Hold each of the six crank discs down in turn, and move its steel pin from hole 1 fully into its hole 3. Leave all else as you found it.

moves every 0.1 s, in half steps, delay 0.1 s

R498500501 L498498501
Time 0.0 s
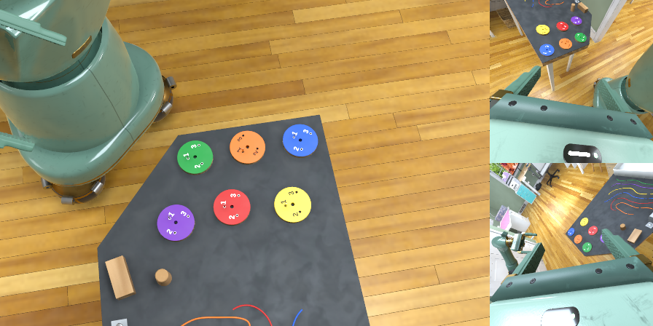C569 R449630319586551492467542416110e380655280 L527667390460562433415502552110e528678480

R514518507498498505500 L497504493502498499500
R540548515494494511500 L494510478504498498500
R559570519490492518500 L493522455507494497500
R563576522489490518460 L489532432511492495460
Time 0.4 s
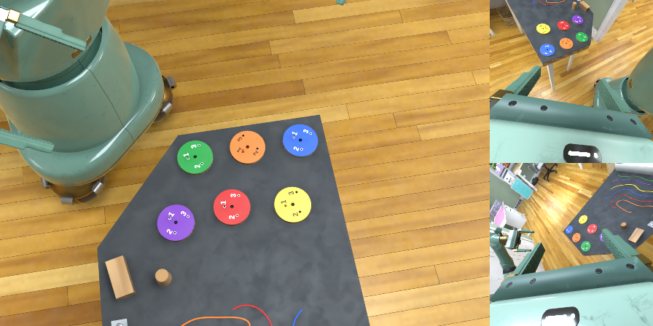C569 R456639321582557492467536413110e385656280 L526670385462564434414501551110e529679476

R561574523490490518460 L483538420515490493460
R561576523490492518460 L482542413516488493460
R562576524490492518460 L483542411516488493472
R562574524490490518460 L483542409515488493500
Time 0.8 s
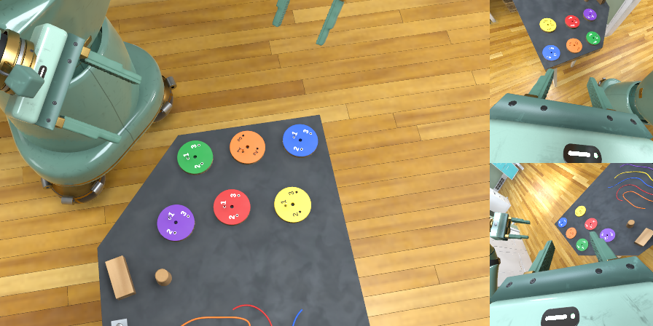C569 R469655326574567493468525409038e396659280 L523679367470573439410499544046e532679461

R561574523491490519470 L483542409515488493500
R561574523491490519500 L483544411516488493500
R564574524490492518500 L484540417514488492500
R564574524490492518500 L486536425512488492500
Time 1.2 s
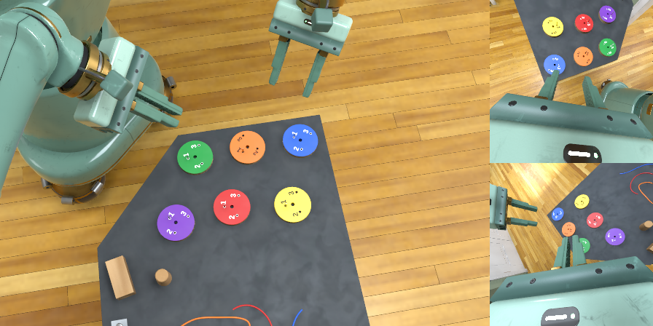C569 R482671330564576493472515405007e409662283 L519688348478581446407499537046e532677443

R562576524490490518500 L487530438510490493500
R562576524490490518500e563524528 L490522450508492494500
R557568523490492516500 L493518461505494498500
R549558520491494513500e547504525 L496512471504496498500
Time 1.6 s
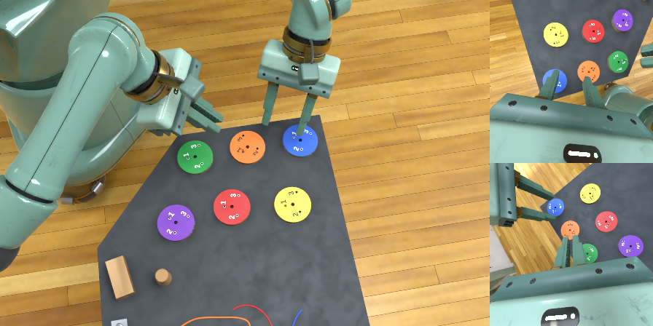C569 R495687335554584491477504403007e422666289 L518693337483585451405499531046e529676431

R537542514493494510500e530494517 L495508480503498497500
R523526507496496506500e518496511 L494504487501498497500
R511512504499498503500 L498502495
R506506504 L499500498
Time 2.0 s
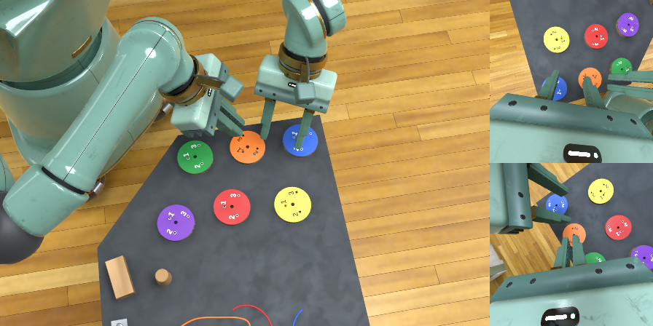C569 R501695337549586490480500402007e427665292 L517695334485586451405500530046e528675428

L499498498500500500500
hold
R498498501
hold
hold
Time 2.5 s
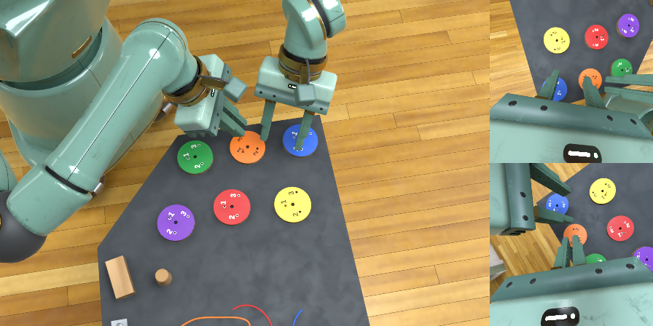C569 R501695337549586490480500402007e427666292 L517695333485586452405500530046e528675428

hold
R498498501
R496496502 L497496503
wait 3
R500508496 L497506499
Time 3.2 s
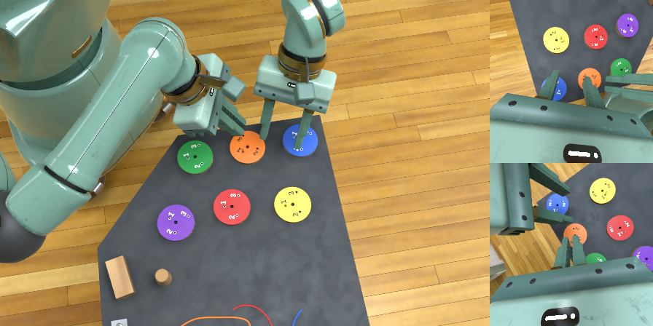C569 R501695337549586490480500402007e427665292 L517695334485586452405500530046e528675428

R502518490 L494512496
R503526488 L491518495
R503526488 L489520496
R501524488 L489522496
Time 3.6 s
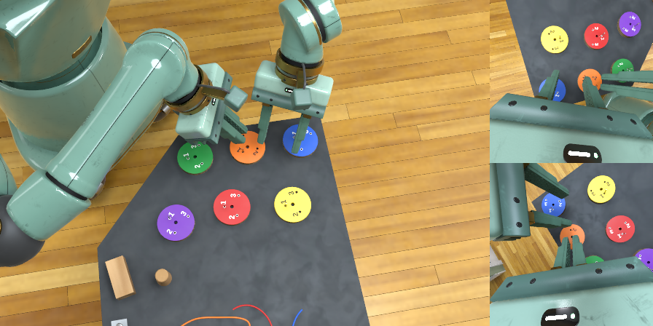C569 R502699335549586490480500402007e425669291 L515698333485586452405500530046e528677427

R500520491 L491522495e495520494
R499514494 L491520495
R500508496 L492518497
R499510498 L495512498
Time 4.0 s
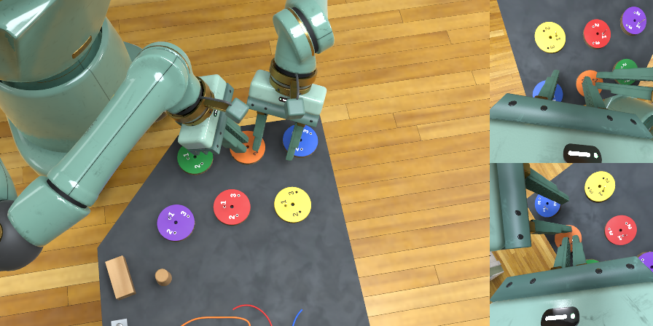C569 R502703333549586490480500402007e424671290 L514703332485586452405500530046e527681427

R500516500 L495510498
R500514500 L497518499
R502510499 L500526500
L500520500
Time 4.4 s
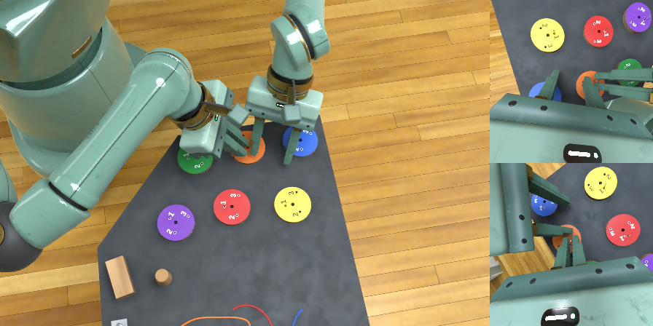C569 R502706333549586490480500402007e424673290 L513705331485586451405500530046e526683427

hold
hold
R500500500500500500493
hold
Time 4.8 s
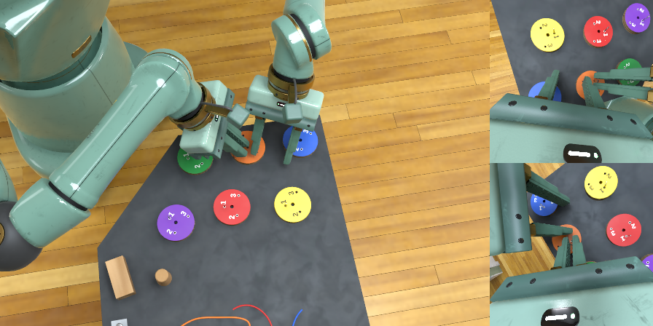C569 R502706333549586490480500402005e424673290 L513705331484586451405499530046e526683427

hold
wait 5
R501500497
hold
hold
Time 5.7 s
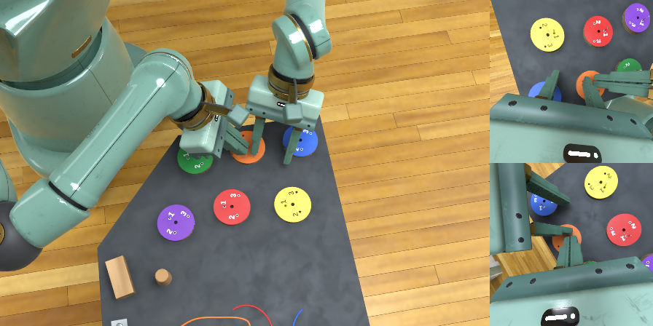C569 R502706333549586490480500402001e424673290 L513705331484586451405499530046e526683427

R501496497 L502520499
R501492497
R501486497
R500482500
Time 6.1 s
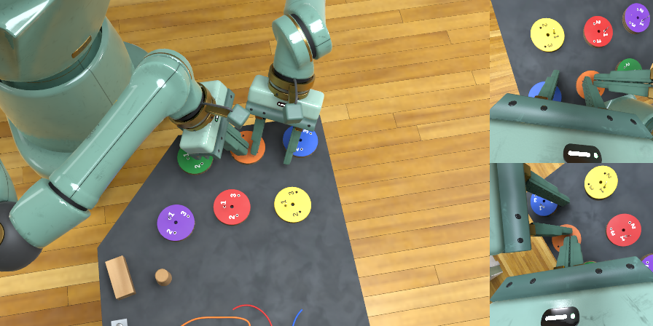C569 R502705333549587490480500402001e424673290 L513705331483585451405499530046e526683427

R501482502
R500492504
R500498515 L500516500
R502500528e518486511 L500512500
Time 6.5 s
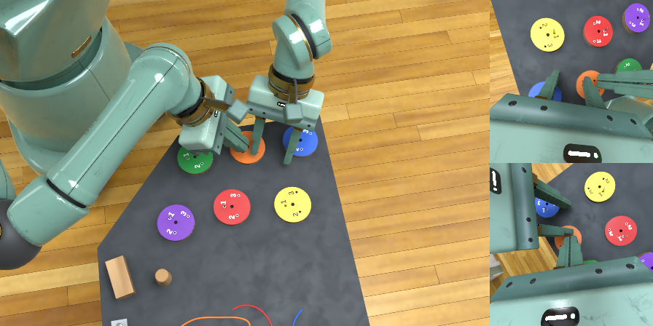C569 R502703334549586490480500402001e425671291 L513705331484585451405499530046e526683427

R502502532e518482511 L500508500
R500504529e515484509 L500504500
R499506518
R500504509
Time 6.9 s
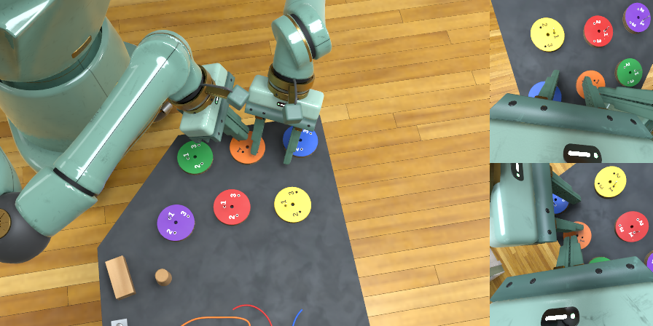C569 R502704340549586489480500402001e428668293 L513705331484586451405499530046e526683427

R499502503
R500502500
R500502500
hold
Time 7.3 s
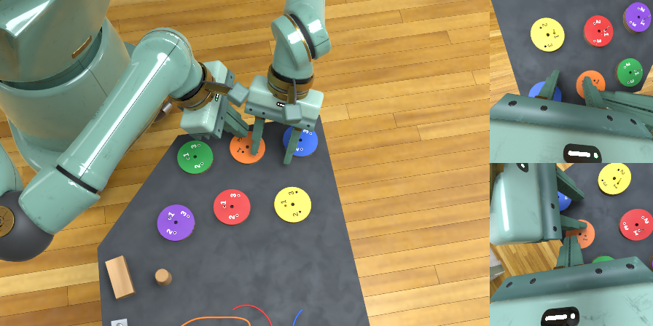C569 R502704340549586490480500402001e428669293 L513705331484586451405500530046e526682427

hold
hold
hold
R499498503
hold
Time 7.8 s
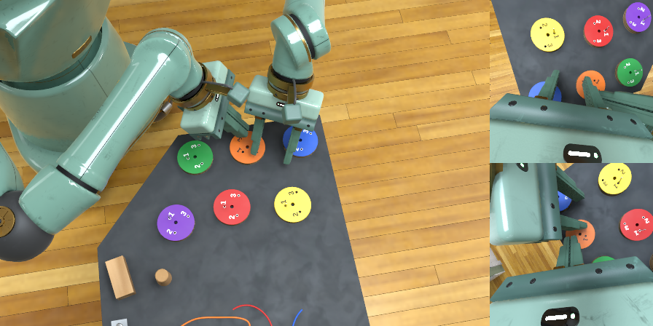C569 R502704340549586490480500402001e428669293 L513705331484586451405500530046e526682427

R499502503
R500504500
R500506500
R500510500
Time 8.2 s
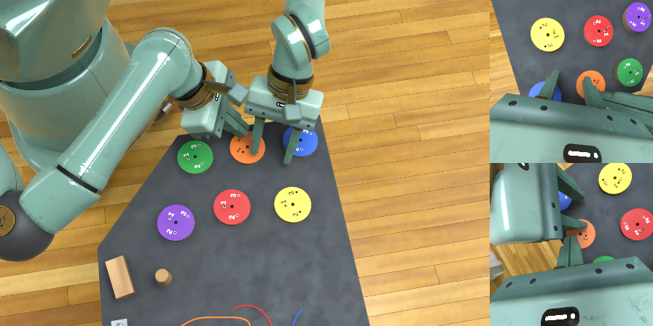C569 R502705340550586489480500402001e428669293 L513705331485586451405500530046e526682427

R500512500
hold
hold
hold
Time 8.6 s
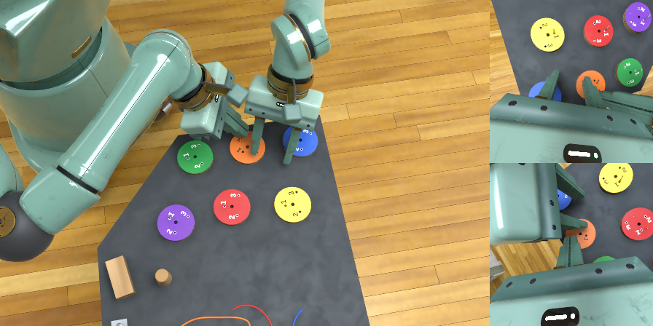C569 R502705340550586489480500402001e428669293 L513705331485586451405500530046e526682427

R500510500
R498512501
R498514501
R500516500
hold
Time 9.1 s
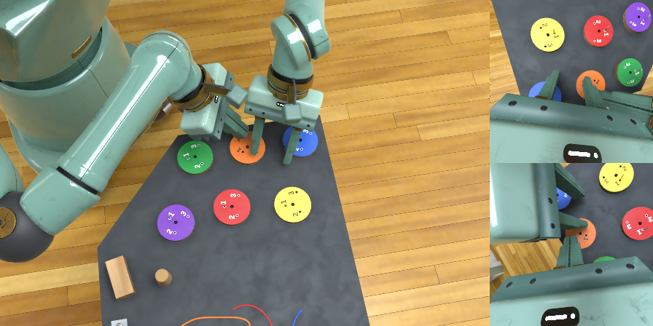C569 R502706340550586489480500402001e428670293 L513705331485586451405500530046e526682427

L500504500
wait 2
R498506501
R498502501501500502510
R498502501501500502508
R500500500
hold
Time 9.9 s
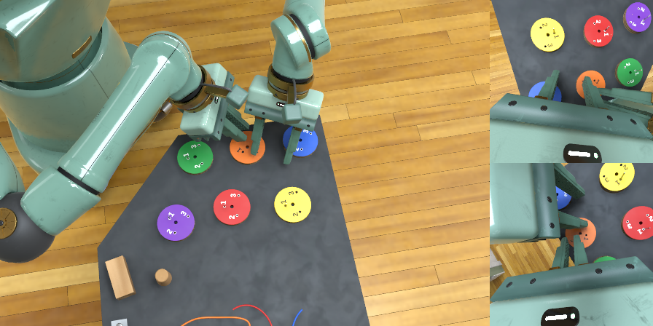C569 R502706340550586490479500402007e428670293 L513705331484586451405500530046e526682427

hold
hold
R498488501 L500484500
R496476500 L497466499
R485474496501504502500 L485464496500508500500
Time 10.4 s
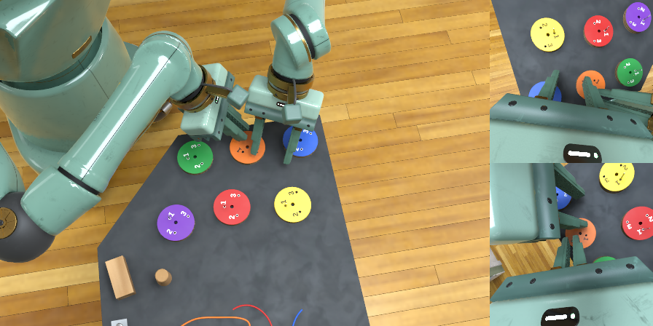C569 R502705340550586490480500402007e428668293 L513703331485586452405500530046e527680426

R468480488502510504500 L467476491500516500504
R451488479500516504500 L450488483500526500500
R439492473500518504500 L438490480499534498500
R435496473502520505500 L431494479500536500500
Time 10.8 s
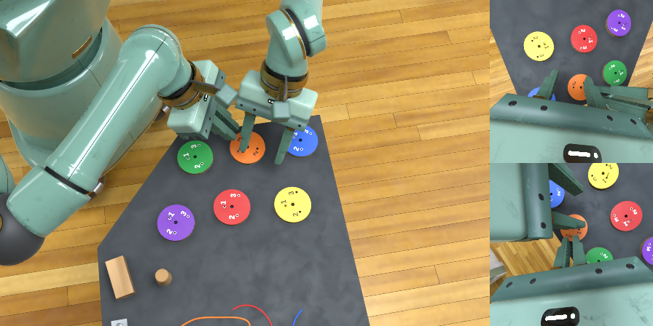C569 R495701337547587486472500404007e423665289 L506699329478586454410500543050e525677421

R435500473502520505500 L436498481500534500500
R445502477501518506500 L446502483500530500500
R456504481501514506500 L457502487500524500500
R468506488500510504500 L469504490500516500500
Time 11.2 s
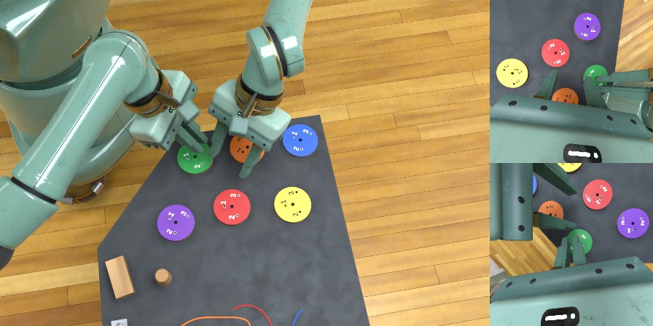C569 R482701332542589482459500409007e416664286 L493699325468587461422500563050e521676413

R479508492501506502500 L480506494498510501500
R489504496 L488504499498506501500
R495502498 L494502501
hold
